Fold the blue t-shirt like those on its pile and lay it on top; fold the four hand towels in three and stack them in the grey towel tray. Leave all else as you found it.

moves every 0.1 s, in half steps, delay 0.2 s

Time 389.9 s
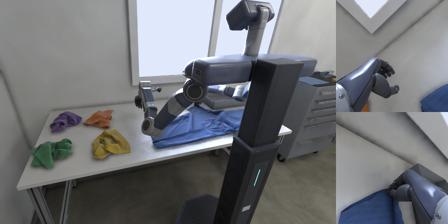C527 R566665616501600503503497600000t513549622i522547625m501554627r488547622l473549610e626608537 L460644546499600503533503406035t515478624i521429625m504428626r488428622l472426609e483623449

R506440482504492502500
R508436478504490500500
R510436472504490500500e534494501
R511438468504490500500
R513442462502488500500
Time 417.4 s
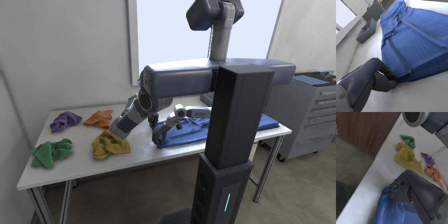C527 R491666472498600500402498481000t515543624i522551626m503552626r487547622l472549609e593624491 L479667526502600501412502453000t516464626i521449626m507450625r487453622l473451609e445619440

hold
hold
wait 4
R500496496 L498500496
R496488496 L492492494
R490480494 L486482492
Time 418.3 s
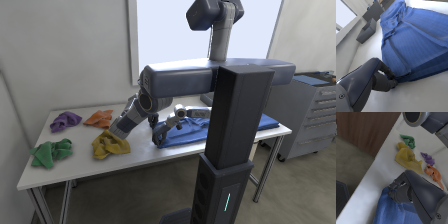C527 R491666472498600500402498481000t515543624i522551626m504553626r487547622l472549609e593624491 L479667526502600501412502453000t516464626i521449626m508450625r487453622l473451609e445619440

R484474492 L480474490502500498500
R478476488500502498500 L474474486502500496500
R474478486500504496500 L468476485502498496500
R470482486500504496500 L464480485502496494500
R466484485502502494500 L462484485504496494500
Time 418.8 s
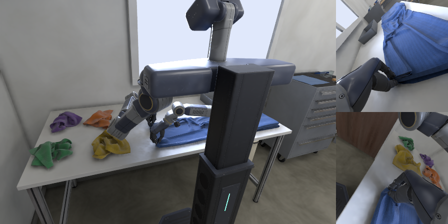C527 R486661470500600500402500482000t515544624i522550626m505553626r487547622l472549609e585622493 L473661523504600502412504453000t516463625i522449626m508450625r487453622l473451609e442619436

R464486485502502494500 L460486483504496496500
R464488485502504496500 L460488483502498496500
R464490483 L462490485
R466490485 L462490485500498500500e484490490
R468490487500500500500 L464490485
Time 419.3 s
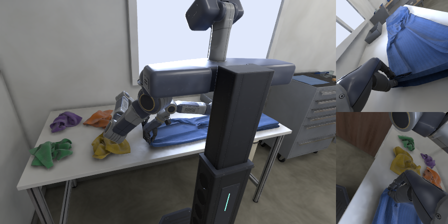C527 R476657466505600501401505485000t515544624i522550626m505553626r487547622l472549609e571618495 L462658519508600505414510450000t516463625i522448626m508450625r487453622l473451609e440619431

R470492486 L468492487500500500500
R476496488 L476496488
R484498492e480488502 L484496490
R494498496 L492496496
L498498498
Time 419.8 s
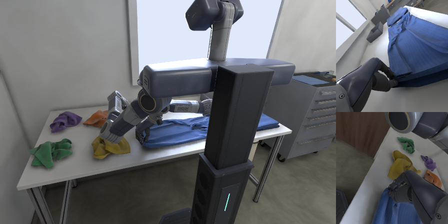C527 R468655463505600501401505485000t515544624i522550626m505553626r488547622l472549609e563615495 L453656516509600505414510450000t516463625i522448626m508450625r487453622l473451609e437617429

R502498498
hold
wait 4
L502496500
R502490498e500490500 L502488500e498488502
R502474498e500476500 L502474498e500474502
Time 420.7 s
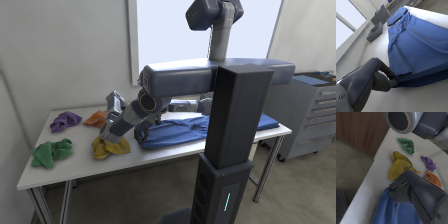C527 R467655463505600501401505485000t515544624i522550626m505553626r488547622l472549609e562614495 L452656515509600505414510450000t516463625i522448626m508450625r487453622l473451609e437617429

R502460498e500462500 L502462498e500462502
R504452498e498456502 L504452498e498456502
R504448498e498456502 L504448498e498456504
R502454500e498458500 L502454498e500458504
R502458500e498458500 L502456500e500458504
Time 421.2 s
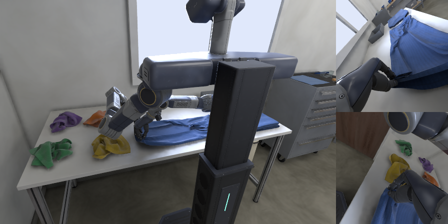C527 R467646463505600501401505485000t515544624i522550626m505553626r488547622l472549609e562605496 L452646515509600505414510450000t516463625i522448626m508450625r487453622l473451609e437608429

R502460498e500460500 L502458500e500458502
R502460498e500460500 L502460498e500458502
R502460498e500460500 L502460498e500458502
R504460498e500460500 L502458498e500458502
R504460498e500460500 L504458498e500458502
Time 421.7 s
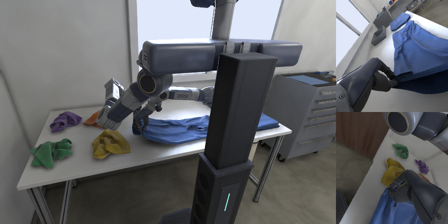C527 R467634463505600501401505485000t515544624i522550626m505553626r488547622l472549609e562593496 L452635516509600505414510450000t516463625i522448626m508450625r487453622l473451609e437596429

R502462500e500460500 L504462498e500460502
R502472500e502464498 L502474498e502462502
L502488498
hold
hold
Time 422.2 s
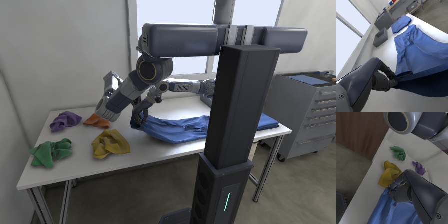C527 R467625463505600501401505485000t515544624i522550626m505553626r488547622l472549609e562584495 L452626515509600505414510450000t516463625i522448626m508450625r487453622l473451609e437587429

hold
L502496500
hold
hold
hold
hold
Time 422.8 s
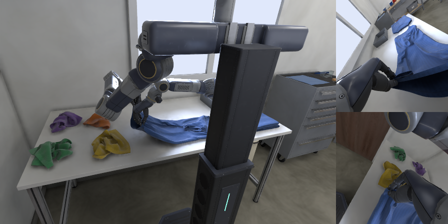C527 R467625463505600501401505485000t515544624i522550626m505553626r488547622l472549609e562584495 L452626516509600505414510450000t516463625i522448626m508450625r487453622l473451609e437587429

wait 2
R504486496500502502500 L504484496
R506472494498504504500 L504470494502498500500
R510460496498504506500 L504458494502496500500
R514456498500504508500 L508454494500496500500
R524458502500502508500 L520456502498496502500
R536462507498500508500 L532462507498498504500
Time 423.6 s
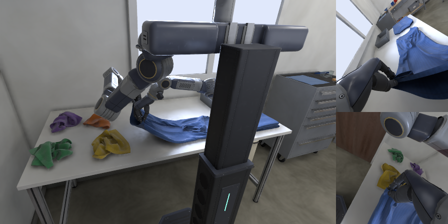C527 R468618462500600500401500488000t515544624i522550626m505553626r488547622l472549609e564584496 L453618515509599506415510448000t516463625i522448626m508450625r487453622l473451609e436587428

R550466515498500510500 L546466513498500504500
R560470519500500510500e566512505 L558468519498500504500
R566472519500500508500e570510503 L564470519498500504500
R564472519498500508500e570512497 L562472519498500504500
R560474517498500508500 L556472517498500504500
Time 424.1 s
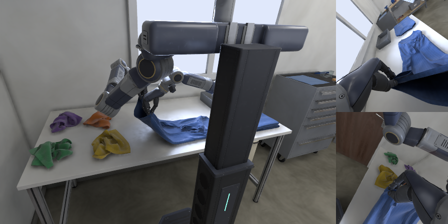C527 R481609467491600499401491488000t515544624i522550626m505553626r488547622l472549609e580588497 L465609519505600504416506447000t516463625i522448626m508450625r487453622l473451609e436584434

R556474517498500508500 L552472515498500504500e501478536
R552476517498500508500 L548476515498500504500
R548480515500500508500 L546478513498500504500
R540484511500500508500 L538482509
R530488506 L528486506498500502500
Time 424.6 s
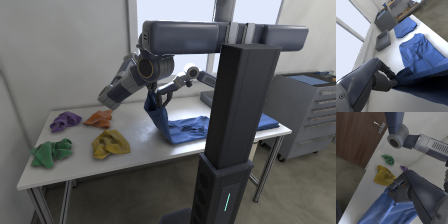C527 R496602472483598498402483489000t515544624i522550626m505553626r488547622l472549609e598591493 L479602524501600501415501447000t516463625i522448626m508450625r487453622l473451609e437579443

R516494502500500502500 L514492502
R504498500
hold
hold
hold
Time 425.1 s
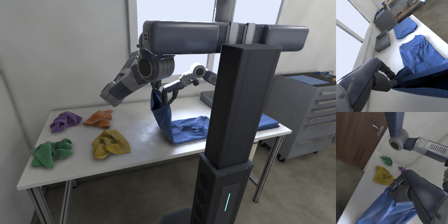C527 R500601473480598498403480489000t515544624i522550626m505553626r488547622l472549609e602592490 L482601525500600500415500447000t516463625i522448626m508450625r487453622l473451609e438578446

hold
hold
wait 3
B500496500
B501485500
L504498500 B502472500
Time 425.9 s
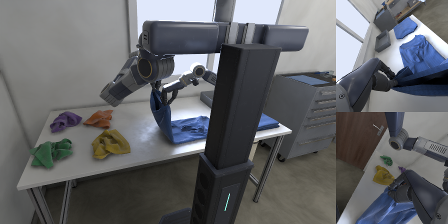C527 R500601473481598498403480489000t515544624i522550626m505553626r488547622l472549609e603592491 L482601525500600500415500447000t516463625i522448626m508450625r487453622l473451609e438578446

B503460500
R516498504498500502500 B503450500
B504443500
B504441501
B504441501
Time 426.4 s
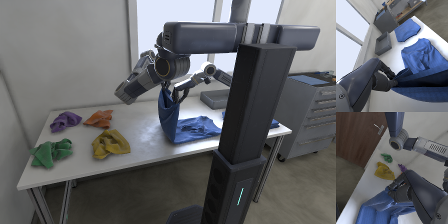C527 R522601482480598497403480489000t515544624i522550626m505553626r488547622l472549609e625592499 L504601535500600500415500447000t516463625i522448626m508450625r487453622l473451609e460578455

B504445500
B504451500
B503460500
B502471500
B501484500
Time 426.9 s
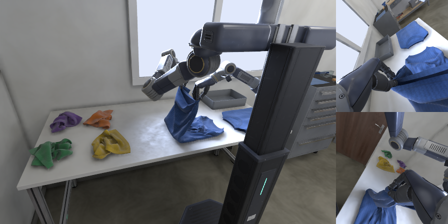C527 R548601494480598497403480488000t515544624i522550626m505553626r488547622l472549609e650592511 L531601546500600500415500447000t516463625i522448626m508450625r487453622l473451609e486578466

hold
hold
hold
hold
hold
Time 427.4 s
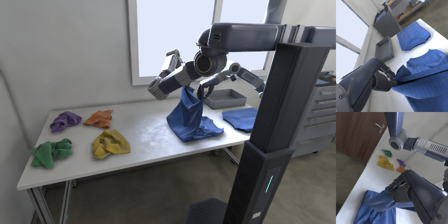C527 R550601495481598497403480488000t515544624i522550626m505553626r488547622l472549609e654592513 L532601547500600500416500446000t516463625i522448626m508450625r487453622l473451609e489578468

hold
hold
hold
hold
hold
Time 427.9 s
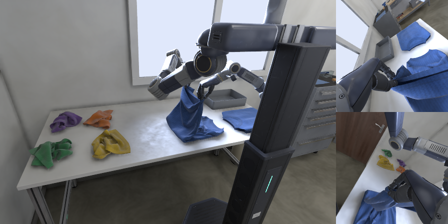C527 R551601496480598497403480488000t515544624i522550626m505553626r488547622l472549609e654592513 L534601548500600500415500447000t516463625i522448626m508450625r487453622l473451609e489578468

hold
hold
hold
hold
hold
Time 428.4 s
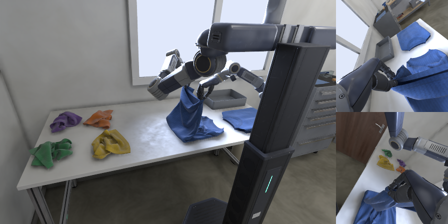C527 R551601495480598497403480488000t515544624i522550626m505553626r488547622l472549609e654592513 L533601547500600500415500447000t516463625i522448626m508450625r487453622l473451609e489578468

R512504500500500504500 L512504498500500502500
R528512502500500506500 L524510500498500504500
R542518503498500510500 L536516499496500504500
R550522503498500514500 L542522501496500506500
R552528503498500516500 L546528503496500506500
R552532505498500516500 L548532503498500506500
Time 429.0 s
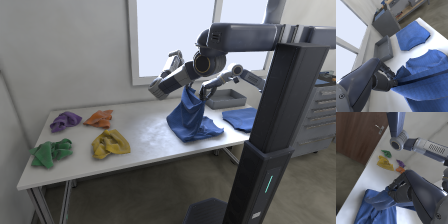C527 R557604496475597496404474488000t515544624i522550626m505553626r488547622l472549609e667595501 L539604548497600498416497447000t516463625i522448626m508450625r487453622l473451609e492579470

R550536509498500514500 L544536505498500506500
R548540511498500514500 L540538509496500506500
R546542513498500512500 L538540511496500506500
R542544515500500508500 L536542509498500504500
R538546513500500506500 L534544509500500502500e520504514
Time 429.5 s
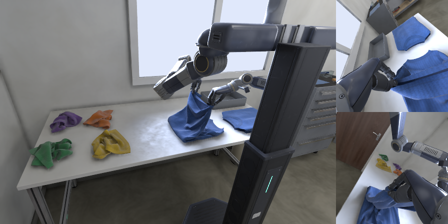C527 R570614499461592495409460489000t515544623i522550626m505553626r488547622l472549609e690585488 L550614550491599494416490447000t516463625i522449626m508450625r487453622l473451609e498580476

R536548509498500506500 L532546507500500502500
R534548507498498506500 L528546508498500504500
R528544506500498506500e505502468 L526544506
R520536504500500506500e506498486 L520534506500500502500
R514526504500500504500e506494500 L512526504
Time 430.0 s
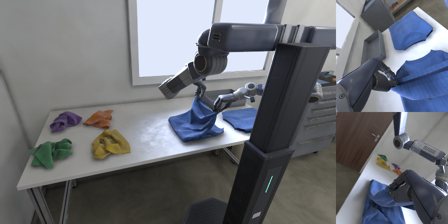C527 R581627503455589494412455490000t515544623i522550626m505553626r488547622l472549609e696582479 L559627553488599492416486447000t516463625i522449626m508450625r487453622l473451609e505581479

R508514502e502496504 L506514500
Re500500502
hold
hold
hold
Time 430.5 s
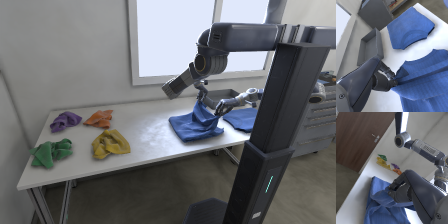C527 R583632503453588494413452490000t515544623i522550626m505553626r488547622l472549609e696581478 L562632554487599492416485447000t516463625i522449626m508450625r487453622l473451609e506582480

hold
hold
hold
R498500496
hold
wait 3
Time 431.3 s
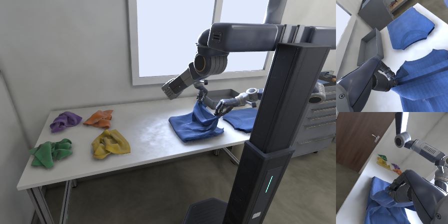C527 R583632503453588494413452489000t515544623i522550626m505553626r488547622l472549609e696581479 L562631554487599492416485447000t516463625i522449626m508450625r487453622l473451609e506582480

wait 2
R504506500500500502500 L502506500
R506516502500500504500e496508490 L504516500
R508526502e496506494 L508524500
R512532504500500504500e496504498 L510532502
R514538504500500506500e496506498 L512538504
R514542504e494510498 L512540504500498500500
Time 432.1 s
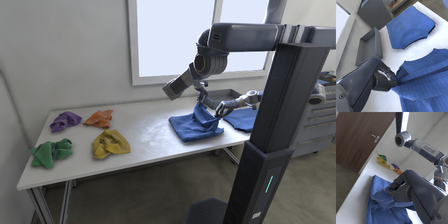C527 R585637504450587494414450490000t515544623i522550626m505553626r488547622l472549609e695582477 L563637555487599492416485447000t516463625i522449626m508450625r487453622l473451609e509583480

R514542504500500502500e490514494 L510540502
R512542502500500502500e488512498 L510540502500500500500
R510542502e490508506 L510542502
R510542502e488512504 L508542502
R510540502e486516498 L506540500
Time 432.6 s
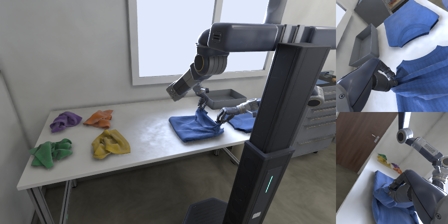C527 R589649506448585494415448490000t515544623i522550626m505553626r488547622l472549609e693585476 L567649556487599492417485447000t516463625i522449626m508450625r487453622l473451609e514585481

R508536502e486516494 L508534500
R506528500e488514496 L506528500
R504520500e490510498 L504520498
R502512498e494504500 L500510498
Re498502502
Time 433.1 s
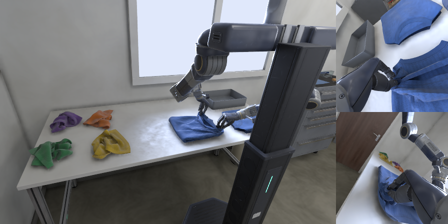C527 R591658507448585494415448490000t515544623i522550626m505554626r488547622l472549609e690589475 L568658557487599492417485447000t516463625i522449626m508450625r487453622l473451609e518586482

hold
hold
hold
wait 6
R504502500502500498500 L504504498
R510508502502500496500 L510508500502500498500
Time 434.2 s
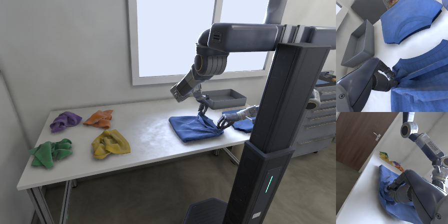C527 R591658507448585494415448490000t515544623i522550626m505554626r488547622l472549609e690589475 L568658557487599492417485447000t516463625i522449626m508450625r487453622l473451609e518587482

R512510502500500494500 L512510502504500496500
R510510502500500494500 L510510502504500496500
R506506502 L506506500
L502500498
hold
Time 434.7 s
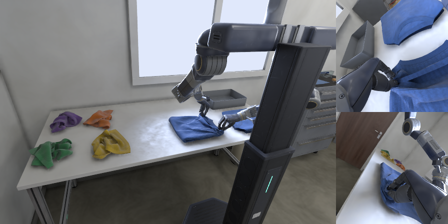C527 R594661508452587494413451489000t515544623i522550626m505554626r488547622l472549609e690588476 L571661558490599494416488447000t516463625i522449626m508450625r487453622l473451609e520587482

hold
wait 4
Rt505533481i497481490m500489494r500504501l499503500 Lt504460479i498519491m497508495r500497500l499497501
Rt502509494i499499498m500502497r499512501l498512501 Lt501484493i499503497m497495499r499489501l498492501
Rt501484501i500517500m500513499r499521501l499519501 Lt500509499i500485500m497482501r499480500l499479501
Rt501477501i500520500m501514499r500515500l501518500 Lt500516499i501482500m498485500r500478501l500478500
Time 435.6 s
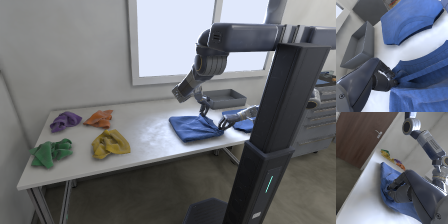C527 R594661508452587494413451489000t514544623i522551625m503555626r487552622l471553610e690588476 L571661558490599494416488447000t515462625i520446626m506448625r487449622l472447610e520587482

Rt501475502i499520499m500515500r501508499l501510499 Lt500520500i500481499m498484500r501487499l501486499
Rt500489501i499509500m500508501r501507499l501507499 Lt500511500i500492499m499493500l501495499
Rt500498500i499502500m500503500 Lt500503500r500499499
Rr500504500 Li500501500r500499500
R500498498m500499500 L500498498
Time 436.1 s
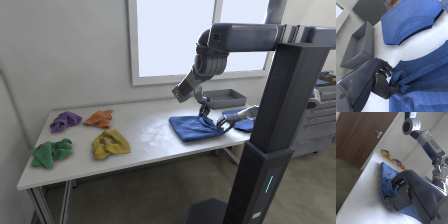C527 R594661508452587494413451489036t515521624i521573625m504572625r488571622l472573609e690588476 L571661558490599494416488447036t515479624i521427625m504428625r487429622l472427610e520587482

R504498498i500499500 L504498500
R506500500t500502500r500496500l500496500 L506498500t500495500i500501500m501502500r500505500l500504499
R506500500t500508499i500497500m500499500r500495500l500495500 L506498500t500489498i500504499m501503499
R506496500t501513497i500494499m500498499 L506496500t501486497i500506499m500504499l500503500
R506492500t501511498m500497499r500497500l500498500 L506492500t500492498r500503500l500503500
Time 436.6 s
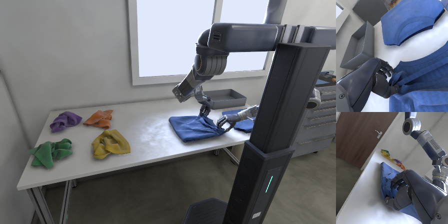C527 R595661508452587494413451489031t515525624i521571625m504571625r488569622l472571609e691588475 L572661558490599494416488447028t515473624i521430625m504430625r487432622l472430609e521587483

R502492500t500503500m500498500r500498500l500498500 Lt500499500i500501500
Rt499497501i500500501r500498500l500497500 Lt499504502r500503500l500503500
Rr500498500 L500498496t499505502i500499501
Rt500497501m500499500r500498500l500498500 Li500499501m500501501
R500500498t500498501r500498500 Lt500502501r500501500l500501500
Rl500498500 Lr500502500l500502500
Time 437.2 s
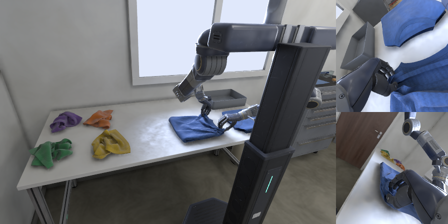C527 R596660509452587494413451489022t515531623i521567625m504568625r488564622l472566609e692587475 L573660558490599494416488447022t515470624i521432625m504433625r487436622l472434609e521587483

Rr500499500 Li500501500m500501500
Rr500499500 L498498498m500501500r500502500l501502500
Lm500501500
Lm500501500l500501500
hold
Rt500499501
R498488498502500494500 L500488496i500501500
R498474498502500490500r500499500 L500474496500500498500r500501500
R498462498502500484500t500501500i500499500m500499501l501499500e529454548 L500462496l500501500
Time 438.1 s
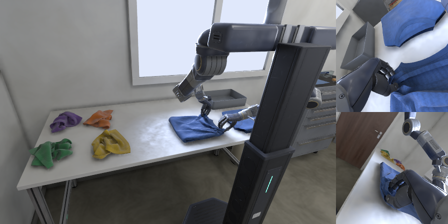C527 R596660509452588494413452489023t515528624i521566625m504568625r488562622l472564609e692586476 L573659558490599494416488447022t515471624i521433625m504435625r487439622l472437609e521587483

R496454500502500478500r500499500e531436576 L500454494502500496500m500501500
R488456500502500476500m500498500r500499500l500498500e518432594 L492454488t500501500m500499500r500498500l500498500
R476462498504500478500t500499500m500499500r500501500l500501500e498430610 L480462478t500507500i500495500m500493500r500490500l500490500
R468470495504500482500t500493500i500506500m500505500r500511500l500510500e476432620 L472472474r500490500l500490500
R464478493502500484500e454434623 L464480473r500492500l500492500
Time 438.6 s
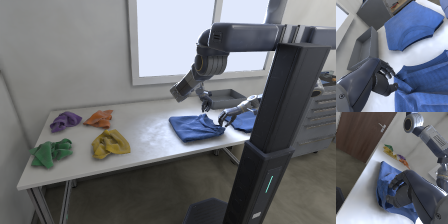C527 R595649509469595496406469488022t515529625i521566625m504566625r488561622l472563609e697570497 L573649557492600495416490447023t515472624i521434625m504435625r487438622l472436609e515587480

R462484493502500486500l500508500e422420635 L462484471m500499500
R460486489500500490500 L462488471
R460490491500502490500e362408620 L462494473
R462494495502502488500e375436580 L464496471
R460498497504500488500e395460548 L461496469e476506470
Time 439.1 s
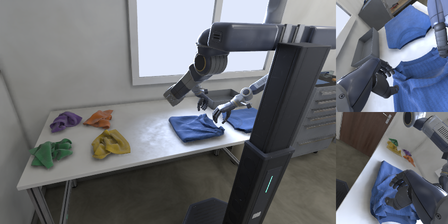C527 R585644508482598497402482487034t515522625i521571625m504571626r488572622l472574609e672547533 L563644550492600495416490447034t515478624i521429625m504429625r487429622l472426609e507590471

R456500493502500486500e393468536 L455498467
R454504493502500486500e386466528 L451504465
R454506493502500486500e394474516 L453508467
R460508495502500490500 L460508473
R468508497500500494500 L468508479
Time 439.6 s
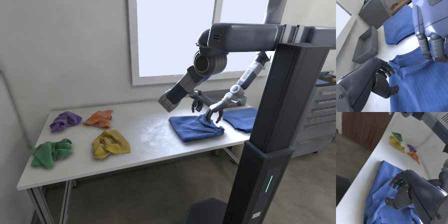C527 R574645507495600499401495487034t515522625i521571625m504571626r488572622l472574609e642537542 L551645541492600495416491447034t515478624i521429625m504429625r487428622l472426609e502593460

R482506498500500496500 L482506484
R494502498
L500500498
hold
hold
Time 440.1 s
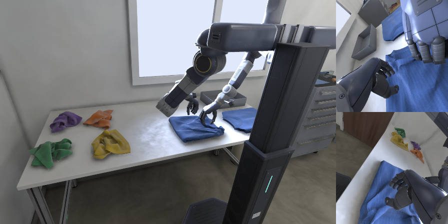C527 R568647507500600500401500487034t515522625i521571625m504571626r488572622l472574609e633536542 L545646537492600495416491447034t515478624i521429625m504429625r487428622l472426609e501595456

hold
hold
R502498496
hold
hold
hold
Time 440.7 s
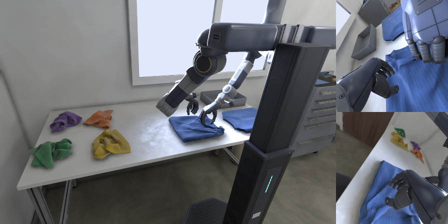C527 R568646506500600500401500487034t515522625i521571625m504571626r488572622l472574609e633536542 L545646537492600495416490447034t515478624i521429625m504429625r487428622l472426609e501595456

hold
R492496490498498502500
R480492476494494506500
R467486459490488510500
R457480445488484512500
R447472431486478514500
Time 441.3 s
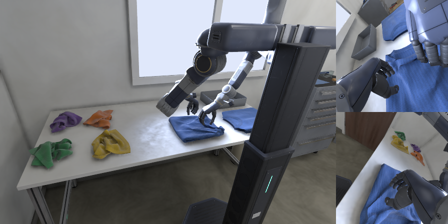C527 R564645501496600495402495483034t515522625i521571625m504571626r488572622l472574609e633538542 L545646538492600495416490447034t515478624i521429625m504429625r487428622l472426609e501595456

R441466421484474516500
R441460413482472518500
R444454407482470518500
R450450407484468516500e488550490
R455452411486466516500e490560486
